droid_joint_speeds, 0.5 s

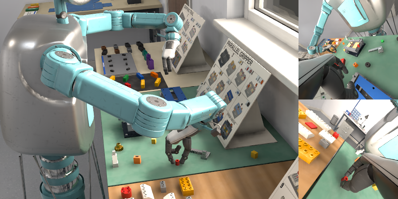R joints 79 40 -88 82 106 -103 -129, 417 -249 18, -7 1 -100, -99 14 7, 5, tips 15 33 125, 15 62 126, 6 44 74. L joints 88 52 -78 87 118 -83 -79, 489 239 132, 0 0 -100, 35 94 0, 16, tips 18 -25 107, 17 -68 108, 6 -44 74. Torso joints 233. Base. Camera 199 -1359 773, 11 90 -42, 99 -15 -6

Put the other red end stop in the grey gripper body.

[0.00, 0.00, 0.00, 0.00, 0.00, 0.00, 0.00, 1.00, 0.002, 0.020, -0.007, 0.003, -0.021, -0.006, 0.000, 0.001, -0.005, 0.00, 0.00, 0.00, 0.00, 0.00, 0.00, 0.00, 0.84, 0.000, 0.000, 0.000, 0.000, 0.000, 0.000, 0.000, 0.000, 0.000, 0.000, 0.000, 0.000, 0.000]
